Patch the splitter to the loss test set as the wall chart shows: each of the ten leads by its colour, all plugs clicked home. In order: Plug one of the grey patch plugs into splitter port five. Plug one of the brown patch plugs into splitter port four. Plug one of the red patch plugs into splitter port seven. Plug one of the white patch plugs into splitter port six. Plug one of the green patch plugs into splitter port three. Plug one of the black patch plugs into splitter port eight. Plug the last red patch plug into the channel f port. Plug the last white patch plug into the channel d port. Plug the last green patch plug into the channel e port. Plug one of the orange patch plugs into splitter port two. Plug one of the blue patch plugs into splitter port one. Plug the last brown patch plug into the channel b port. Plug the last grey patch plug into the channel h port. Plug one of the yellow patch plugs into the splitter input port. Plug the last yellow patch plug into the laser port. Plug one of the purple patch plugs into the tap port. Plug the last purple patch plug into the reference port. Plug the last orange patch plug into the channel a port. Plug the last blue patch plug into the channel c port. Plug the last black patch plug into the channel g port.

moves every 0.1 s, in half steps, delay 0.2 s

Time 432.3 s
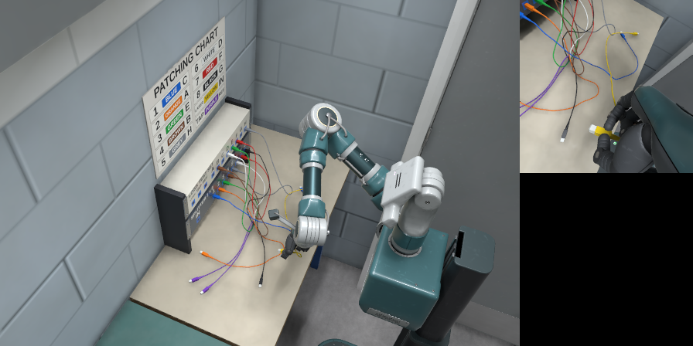C546 R531794450467593485533526591000t519536607i519556608m506545563r490543556l478542551e553720507

hold
hold
hold
hold
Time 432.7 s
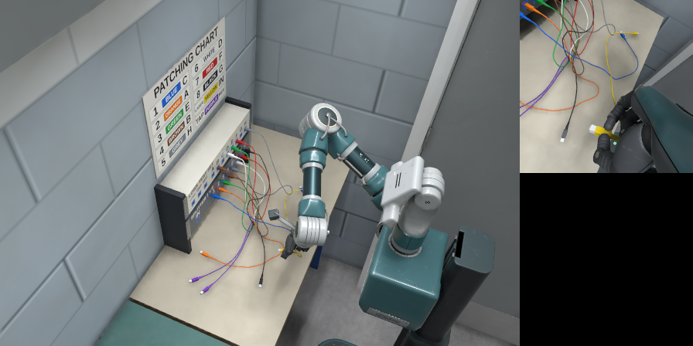C546 R531794450467593485533526591000t519536607i519556608m506545563r490543556l478542551e553720507

R497492482501496503500
R491486464501492505500
R486482454502490508500
R483480450500490507500
R484480453500488507500
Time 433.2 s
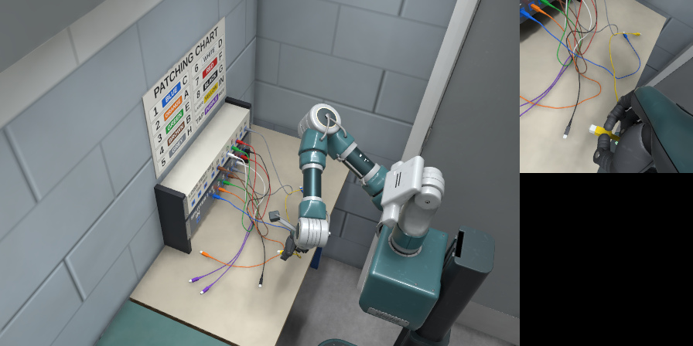C546 R530792445465592485529526592000t519536607i519556608m506545563r490543556l478542551e550718502

R484480453499488509500
R484480453499488509500
R485480451499490509500e491482462
R485480451499490509500
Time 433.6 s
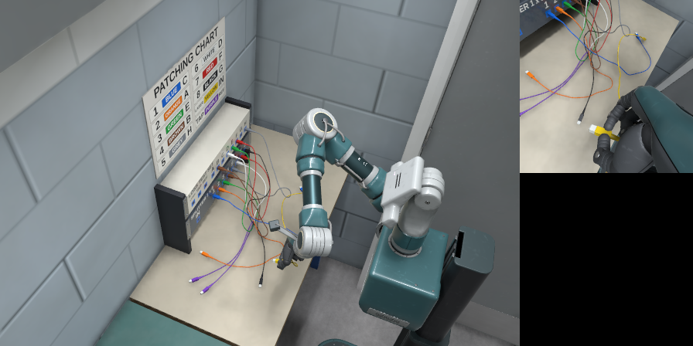C546 R526788436461590481520528594000t519536607i519556608m506545563r490543556l478542551e547715495

R485480451499488509500
R484480453498488508500
R486480454498490508500
R485482458499490506500
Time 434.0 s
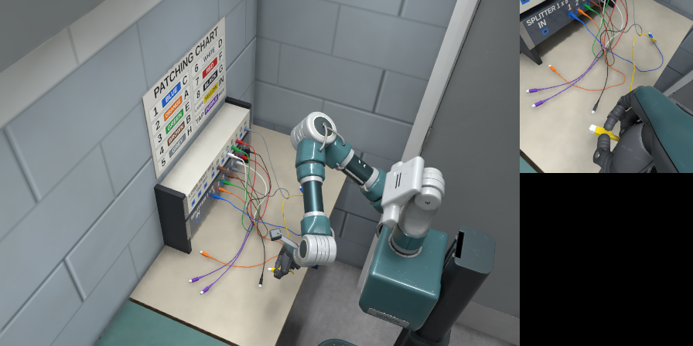C546 R522783426457588478510529595000t519536607i519556609m506545563r490543556l478542551e545712487

R488486465499492506500
R495492478500496504500
hold
hold
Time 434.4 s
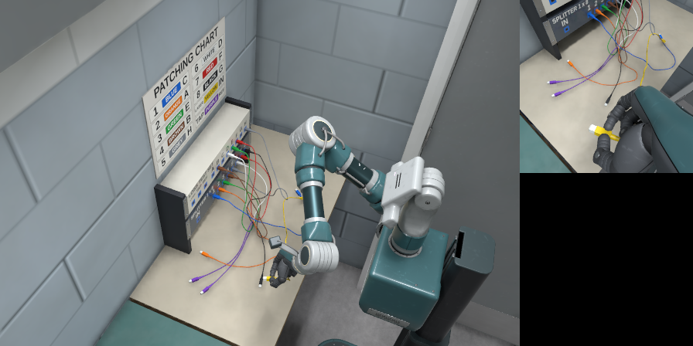C546 R519780418455586474503531595000t519536607i519556609m506545563r490543556l478542551e544711482

Rt500507496
hold
hold
hold
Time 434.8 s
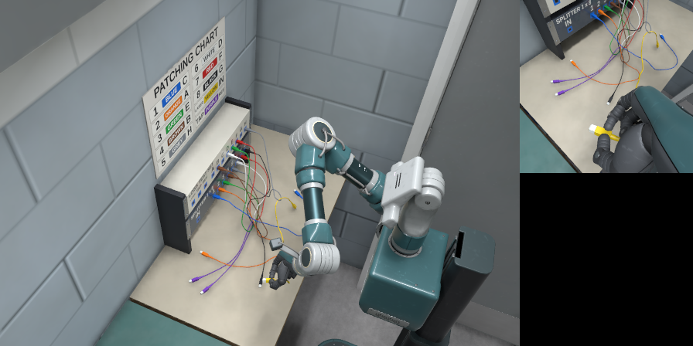C546 R519780417455585474503530595000t519536607i519556609m506545563r490543556l478542551e544711481

hold
R496492484501496503500
R489486468500492504500
R486482457499490506500
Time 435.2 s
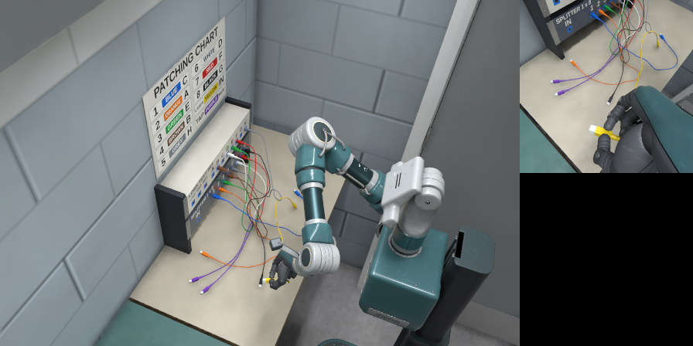C546 R519780417455585474503530595000t519536607i519556609m506545563r490543556l478542551e544711482

R486480454498490508500
R486480454498490508500
R485480456498490508500
R485480456498490508500e509480470
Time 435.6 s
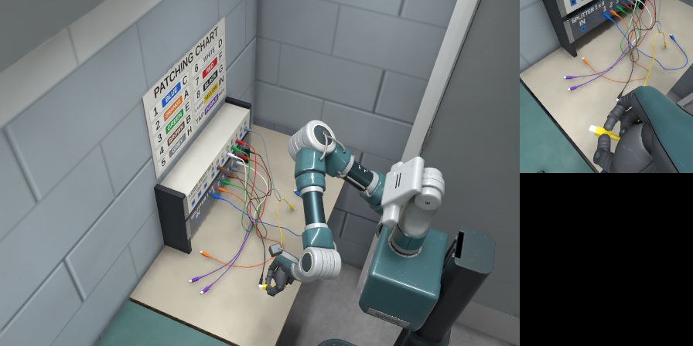C546 R515776408453583470495531595000t519536606i519556609m506545563r490543556l478542551e543710475

R486480454496490507500e518468466
R486480454496488507500e513476471
R486482457498490508500
R486484461496492507500
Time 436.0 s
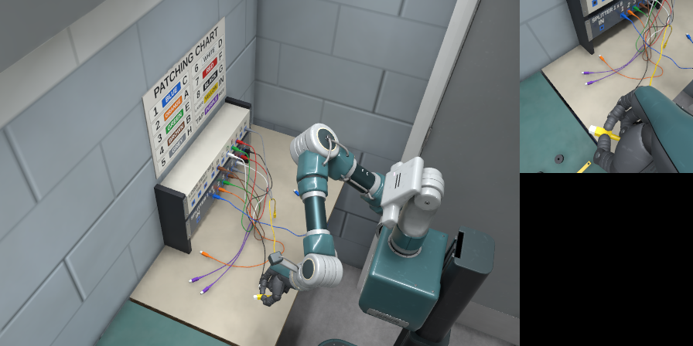C546 R512772399451580465486533593000t519536606i519556609m506545563r490543556l478542551e545705468

R489486468497492505500
R495492481
R501496494499498502500
R503498499
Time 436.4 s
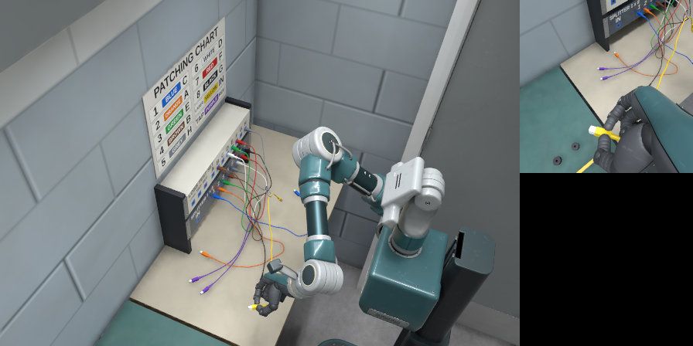C546 R508768391450577460479534592000t519536606i519556609m506545563r490543556l478542551e545705464

hold
hold
hold
hold
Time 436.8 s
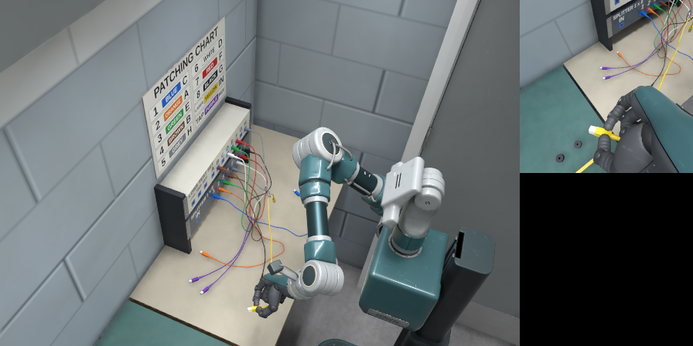C546 R508768391450577459478534591000t519536606i519556609m506545563r490543556l478542551e545705464

R502498501
hold
hold
hold
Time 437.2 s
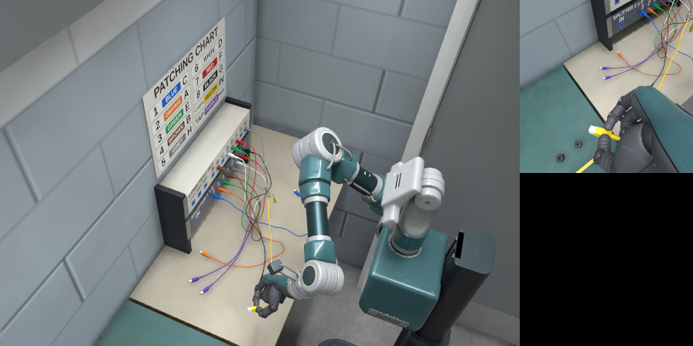C546 R508768391450577459478534591000t519536606i519556609m506545563r490543556l478542551e545705465

hold
hold
R500480504498498503500
R498456511496494507500e527472525
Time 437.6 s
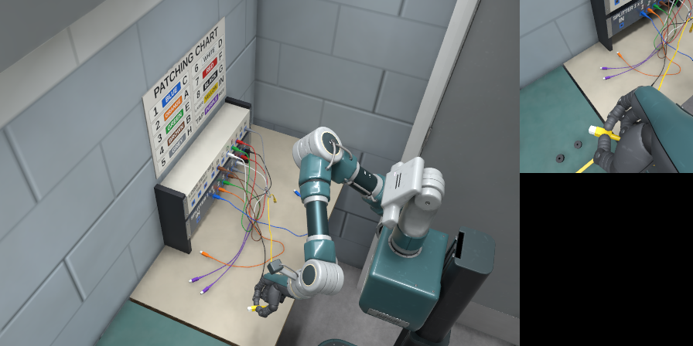C546 R508768391450577459478534591000t519536606i519556609m506545563r490543556l478542551e545705465

R497440517493492508500e540458534
R496432519493492508500e541462541
R493430519492492509500e545462541
R491430518490492508500e544468543
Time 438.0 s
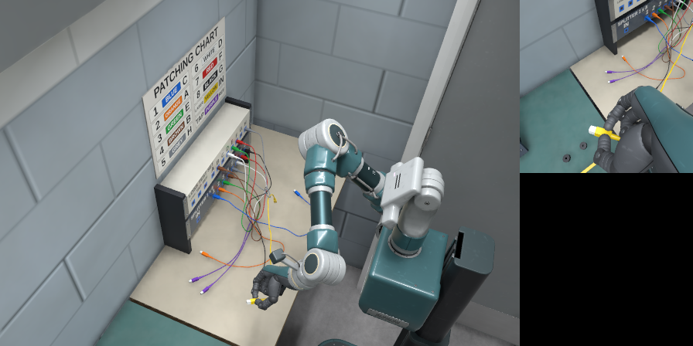C546 R507758394449573455473537589000t519536606i519556609m506545563r490543556l478542551e552698471

R493430519490492508500e534480544
R493430519490492508500
R492430516490492508500
R492430516491492506500
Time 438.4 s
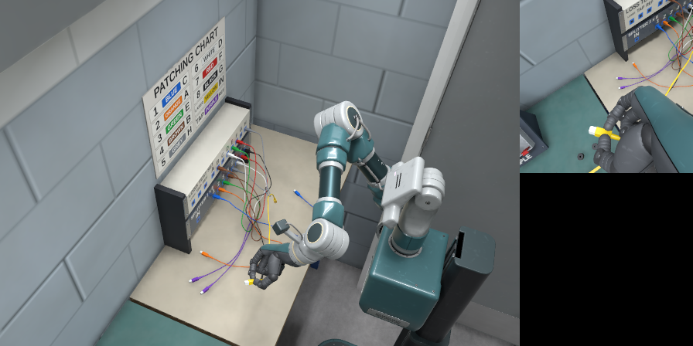C546 R505743398447566447465541585000t519536606i519556609m506545563r490543556l478542551e560693480

R492430516491492506500
R492430516490492508500
R492430516490492508500
R492430516490492505500
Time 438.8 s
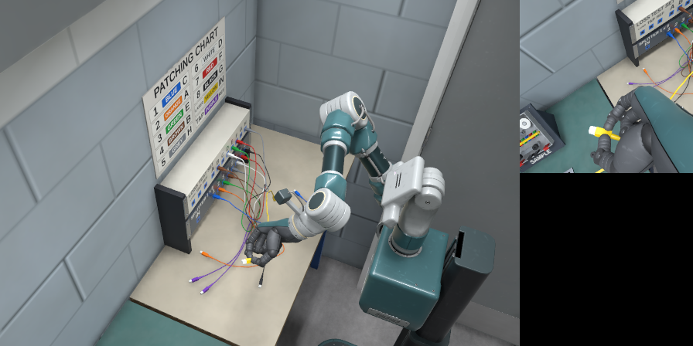C546 R504730401448561440459544580000t519536606i519556609m506545563r490543556l478542551e563693487

R492430516490492505500
R492432516490494505500
R494442513492496505500
R498456508493496503500
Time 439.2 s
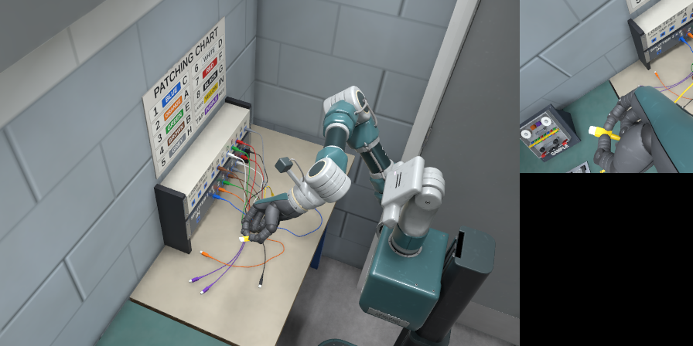C546 R502715405449553433452548574000t519536606i519556609m506545563r490543556l478542551e566694493

R499478502
hold
R500500496
hold
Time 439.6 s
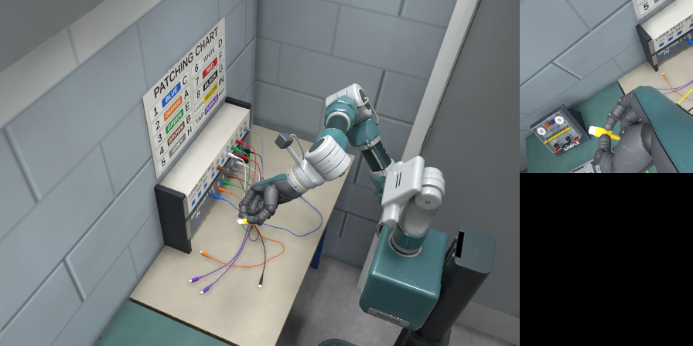C546 R501705407450549429449550570000t519536606i519556609m506545563r490543556l478542551e567694495

hold
hold
hold
R501498494
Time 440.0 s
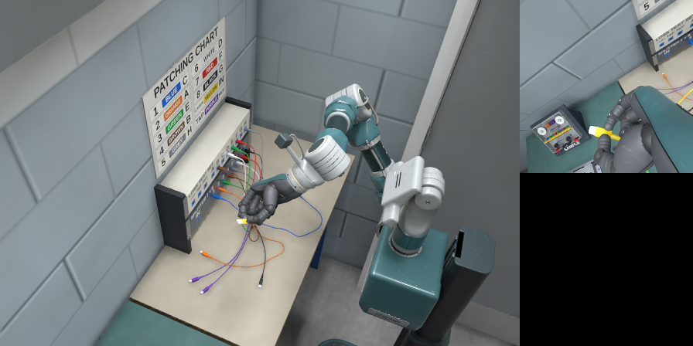C546 R500705407450549429449550570000t519536606i519556609m506545563r490543556l478542551e567694495

hold
hold
hold
hold
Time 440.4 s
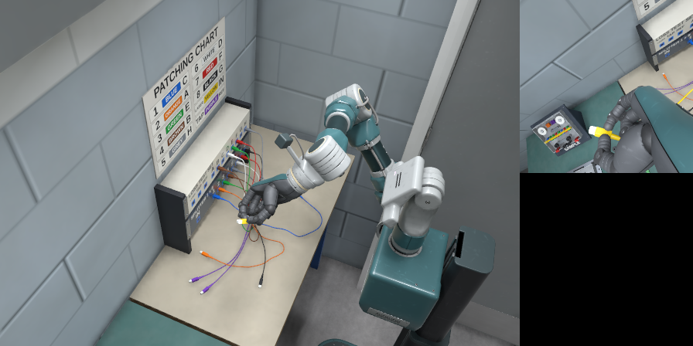C546 R500705407450549429449550570000t519536606i519556609m506545563r490543556l478542551e567694495

hold
hold
hold
hold
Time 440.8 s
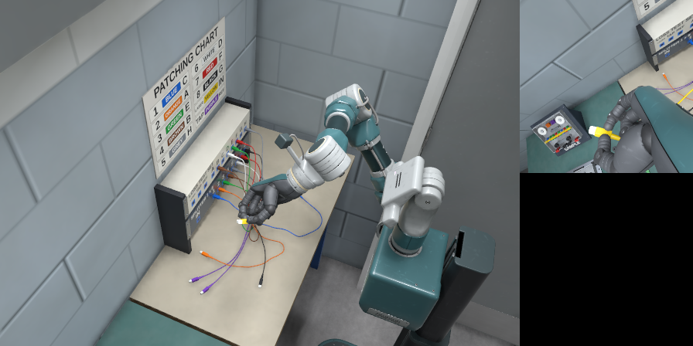C546 R500705407450549429449550570000t519536606i519556609m506545563r490543556l478542551e567694495

hold
hold
hold
hold
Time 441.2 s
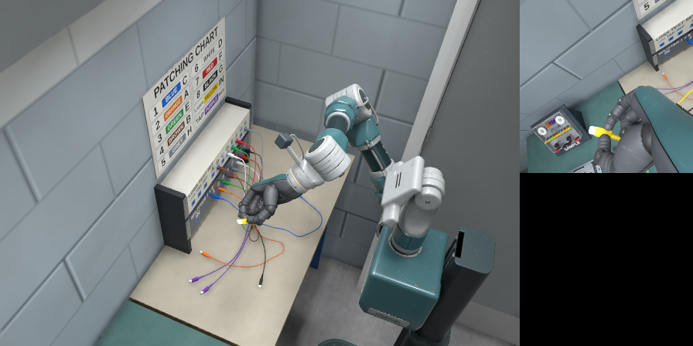C546 R500705407450549429449550570000t519536606i519556609m506545563r490543556l478542551e567694495

hold
hold
hold
R502500497508502502500
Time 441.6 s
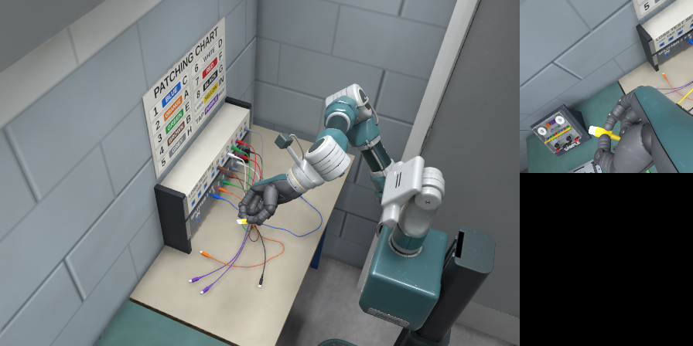C546 R500705407450549429449550570000t519536606i519556609m506545563r490543556l478542551e567694495

R502500497514506504500
R501500494520510502500e514474469
R501500494524512503500
R503500495524512503500t500506497
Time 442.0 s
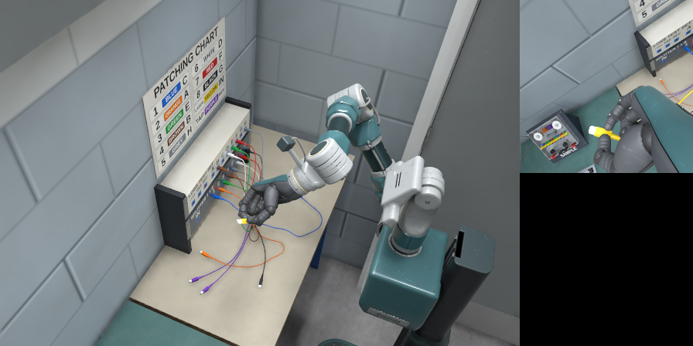C546 R500705407446554435451543576000t519536606i519556609m506545563r490543556l478542551e568691491

R502500497522512502500
R499500497521512501500
R499500497516508500500
R502500497
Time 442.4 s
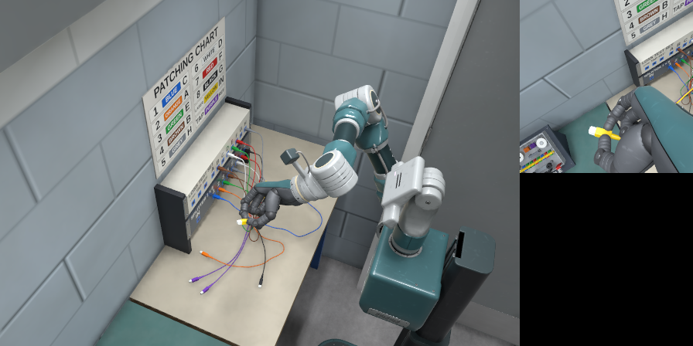C546 R500705408440563450458529586000t518536606i519556609m506545563r490543556l478542551e570686483

R504498498502502501500
hold
hold
hold
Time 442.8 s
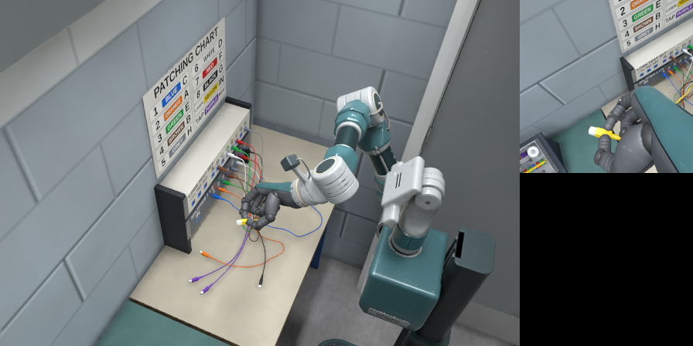C546 R500705408439564453459526588000t518536606i519556609m506545563r490543556l478542551e571685481

hold
hold
hold
hold
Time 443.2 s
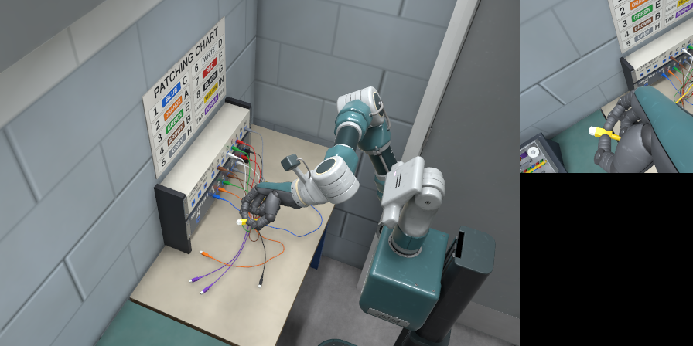C546 R500705408439564453459526588000t518536606i519556609m506545563r490543556l478542551e571685481

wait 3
R499492490
R499482483
R499478478
R499478478
R498478480
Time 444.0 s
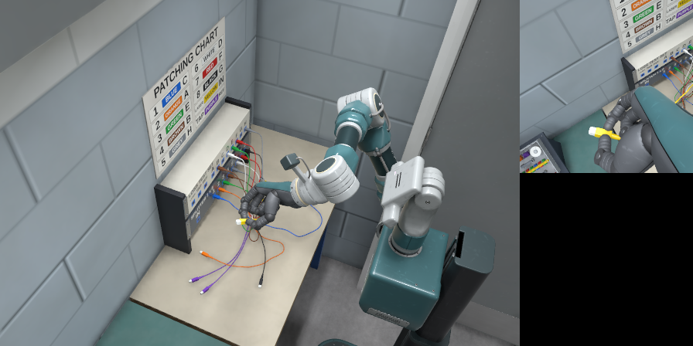C546 R500703406439564453459526588000t518536606i519556609m506545563r490543556l478542551e571685480

R499480483
R500488488
hold
hold
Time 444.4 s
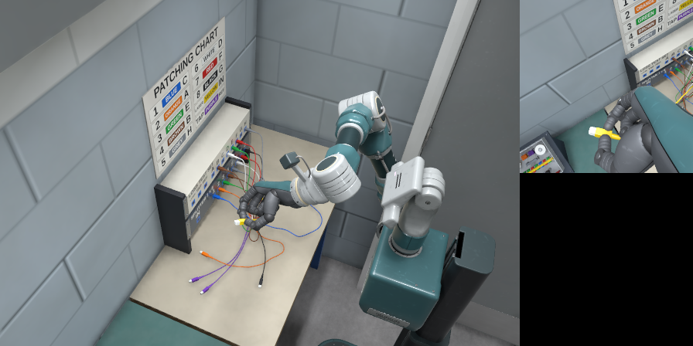C546 R499699403439564453459526588000t518536606i519556609m506545563r490543556l478542551e570684475

hold
hold
hold
hold
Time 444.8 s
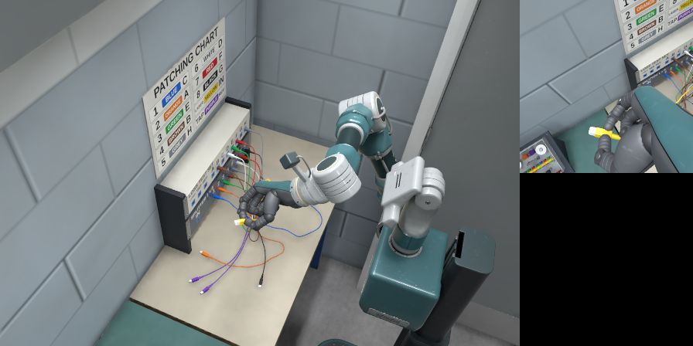C546 R499699403439564453459526588000t518536606i519556609m506545563r490543556l478542551e570684475

hold
hold
hold
hold
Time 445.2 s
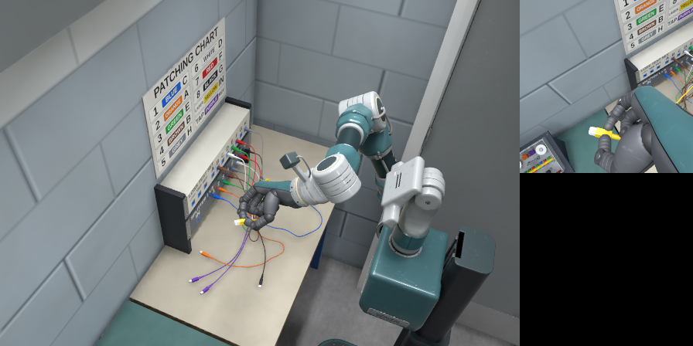C546 R499699403439564453459526588000t518536606i519556609m506545563r490543556l478542551e570684475

hold
hold
hold
R501490491
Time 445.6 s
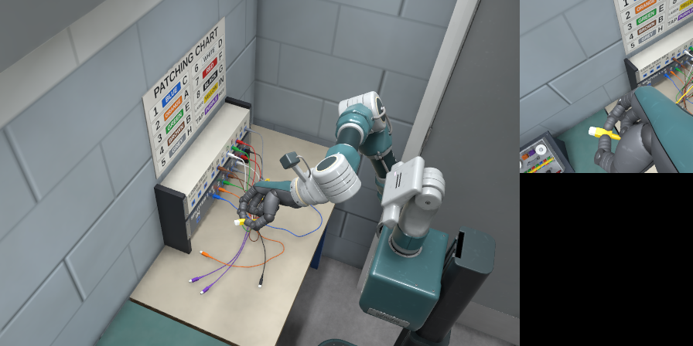C546 R499699403439564453459526588000t518536606i519556609m506545563r490543556l478542551e570684475

R500482484
R501478479501500498500
R498478480
R498478480
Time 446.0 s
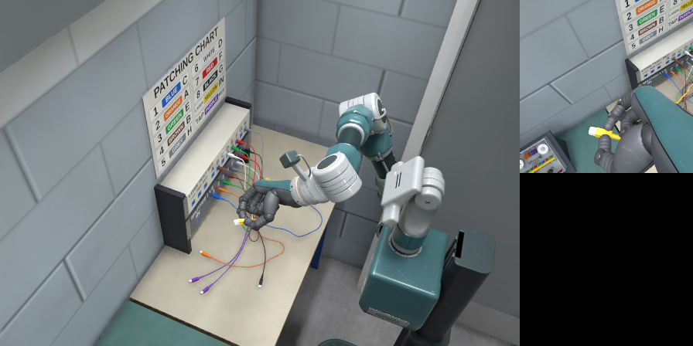C546 R499696401439564453459526588000t518536606i519556609m506545563r490543556l478542551e570683473

R499478483e512492477
R502486489e514492485
hold
hold
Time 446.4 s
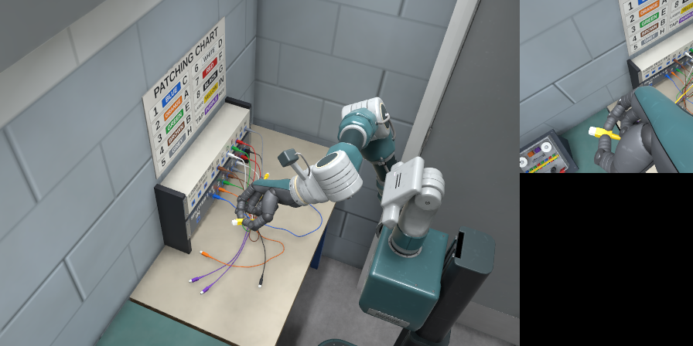C546 R498692397440565453460526588000t518536606i519556609m506545563r490543556l478542551e571682467

hold
hold
hold
hold
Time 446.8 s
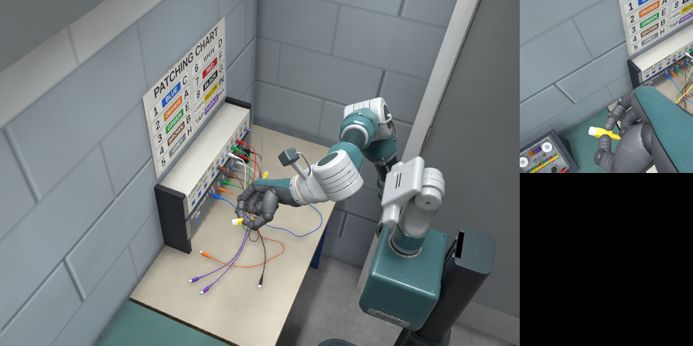C546 R498692397440565453460526588000t518536606i519556609m506545563r490543556l478542551e572682467

hold
hold
hold
hold
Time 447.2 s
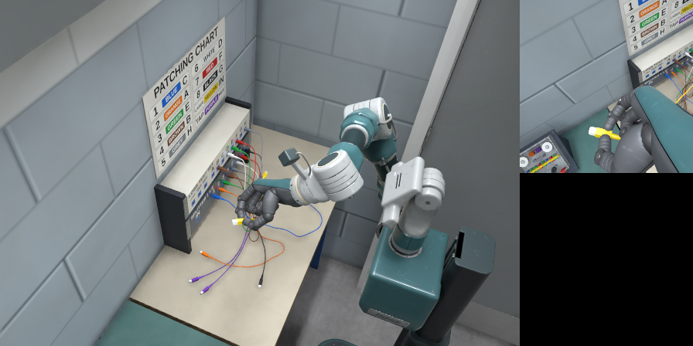C546 R498692397440565453460526588000t518536606i519556609m506545563r490543556l478542551e572682467

R502490492
R501484487e510492480
R500482481e516490474
R499482483501500503500e514492476
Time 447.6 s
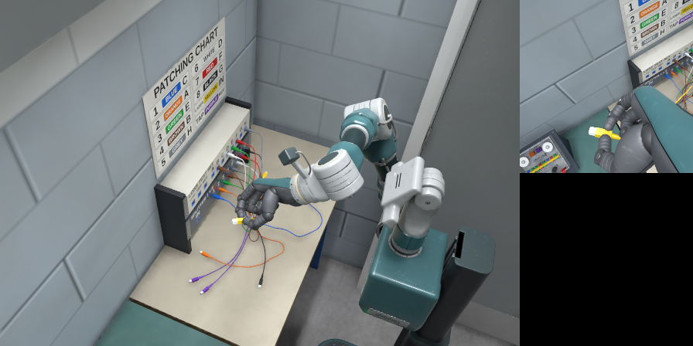C546 R498690396440565453460526588000t518536606i519556609m506545563r490543556l478542551e573681465

R500488488
hold
hold
hold
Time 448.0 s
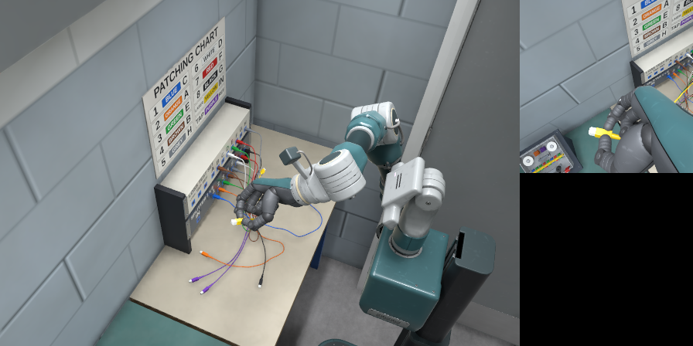C546 R498687394439564453459525588000t518536606i519556609m506545563r490543556l478542551e575680461

hold
hold
hold
hold
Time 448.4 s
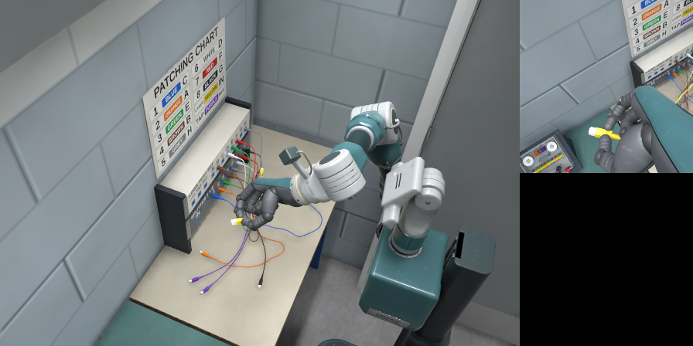C546 R498688394439564453459525588000t518536606i519556609m506545563r490543556l478542551e575680461

hold
hold
hold
hold
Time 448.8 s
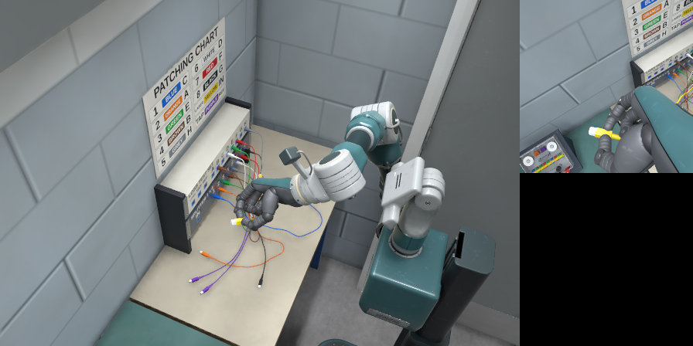C546 R498688394439564453459525588000t518536606i519556609m506545563r490543556l478542551e575680461

hold
hold
hold
Re489506503
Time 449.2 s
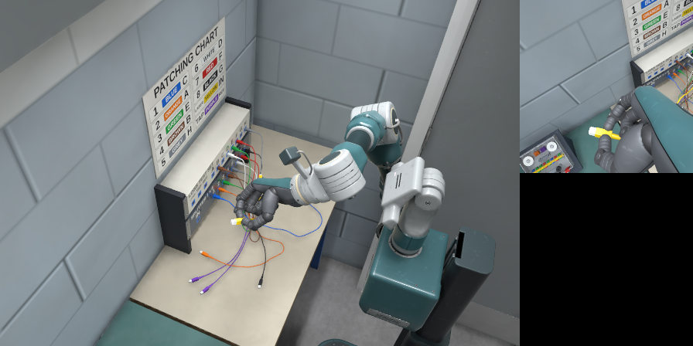C546 R498688394439564453459525588000t518536606i519556609m506545563r490543556l478542551e575680461

Re475512506
Re471514506
R500494493
R501486487
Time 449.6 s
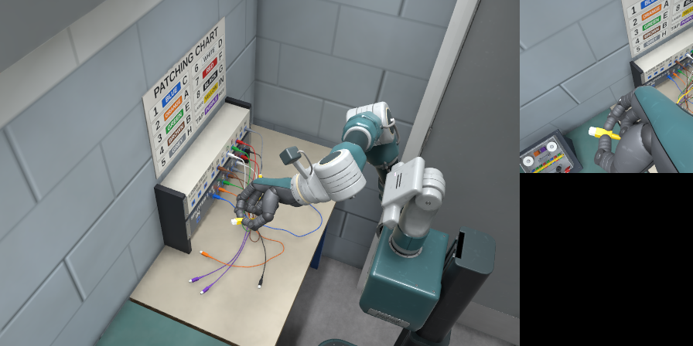C546 R497687394439564453459525588000t518536606i519556609m506545563r490543556l478542551e571682462

R503480483500500500500
R500482484
R499490490
Rt502506497i501493495
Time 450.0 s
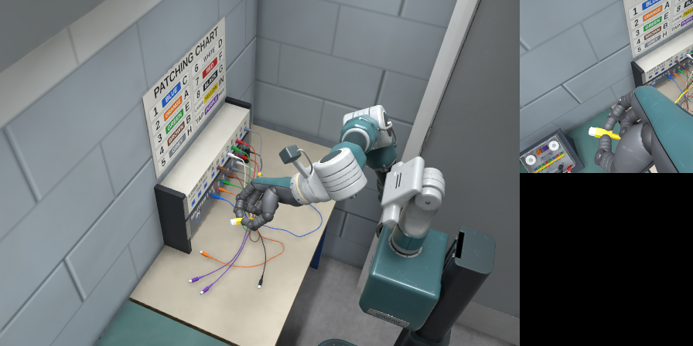C546 R497685392439564453459525588000t518536606i519556609m506545563r490543556l478542551e571682459

R503498499
hold
hold
hold
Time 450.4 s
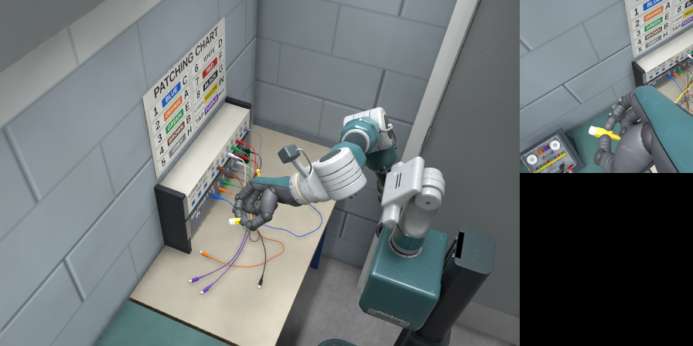C546 R497684391439564453459526588000t518535606i518556608m506545563r490543556l478542551e571682458

hold
hold
hold
hold
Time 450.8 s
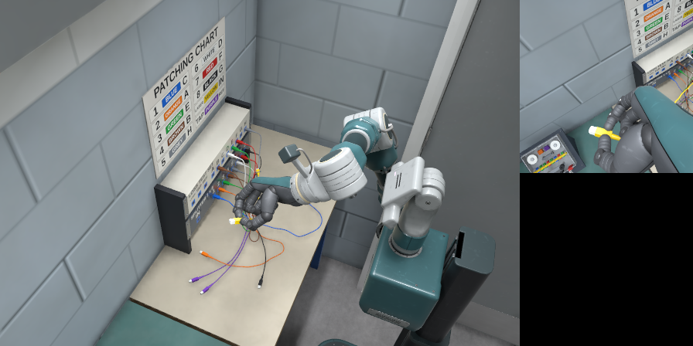C546 R497684391439564453459526588000t518535606i518556608m506545563r490543556l478542551e571682458

hold
R501496498
R501486498e497490498
R504474498e496476500
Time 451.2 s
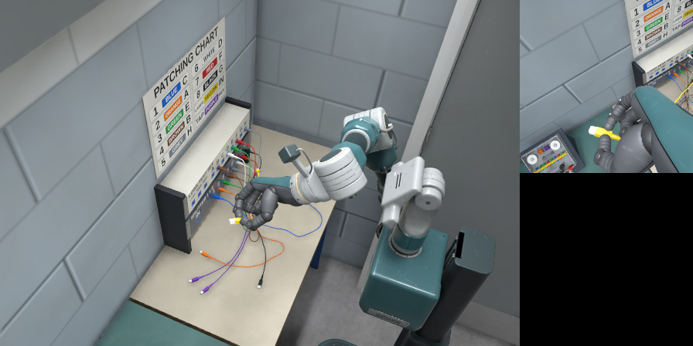C546 R497684391439564453459526588000t518535606i518556608m506545563r490543556l478542551e571682458

R504470498e497468501
R504480498e499478502
hold
hold
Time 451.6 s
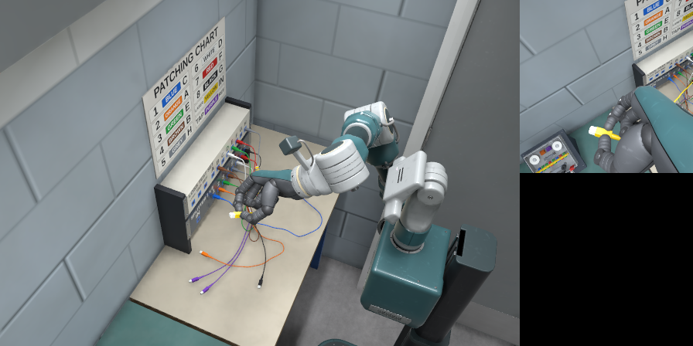C546 R497678391439564453459525588000t518535606i518556608m506545563r490543556l478542551e570677458

hold
hold
hold
hold
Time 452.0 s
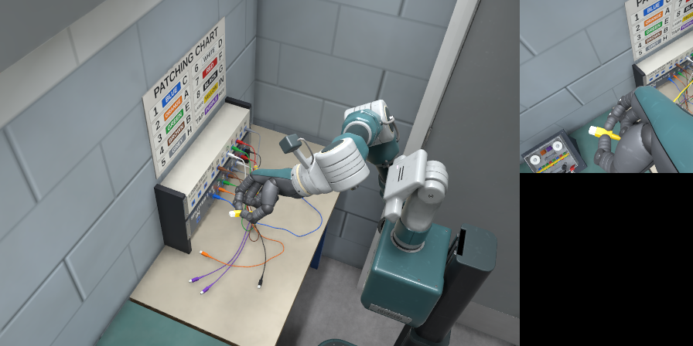C546 R497678391439564453459526588000t518535606i518556608m506545563r490543556l478542551e570677458

hold
hold
hold
hold
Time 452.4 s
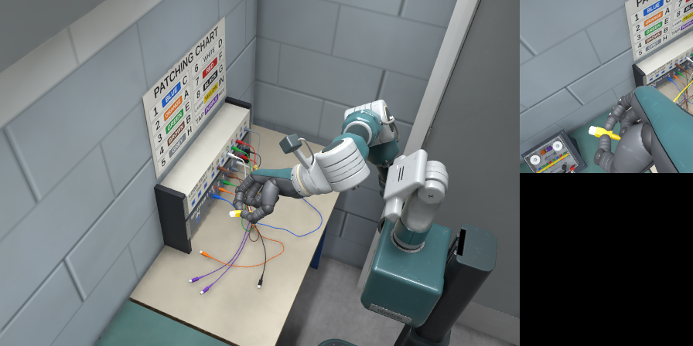C546 R497678391439564453459526588000t518535606i518556608m506545563r490543556l478542551e570677458

hold
hold
hold
hold
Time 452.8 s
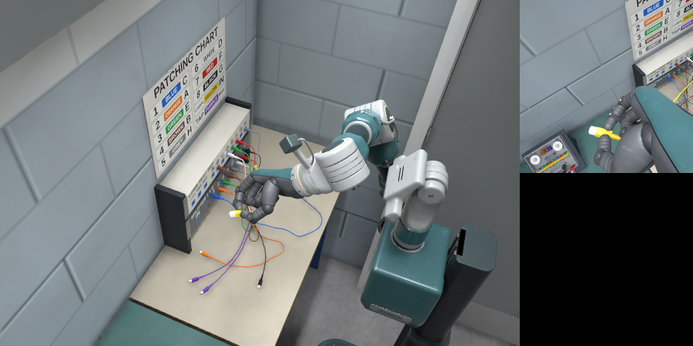C546 R497678391439564453459526588000t518535606i518556608m506545563r490543556l478542551e570677458

R501494498
R501482498e498484499
R504472498e500470500
R504472498e499468502
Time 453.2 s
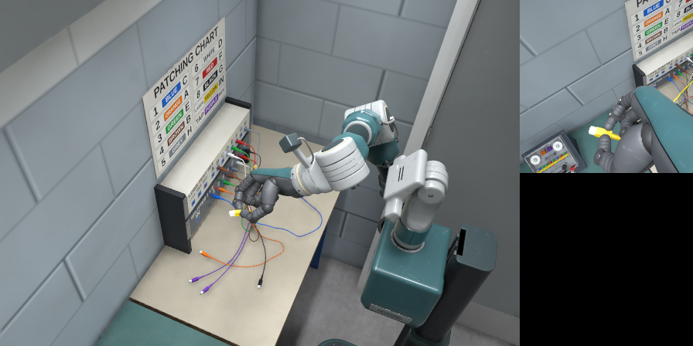C546 R497677391439564453459526588000t518535606i518556608m506545563r490543556l478542551e570677457

R503482499e497482501
Re498494499
hold
R502500497
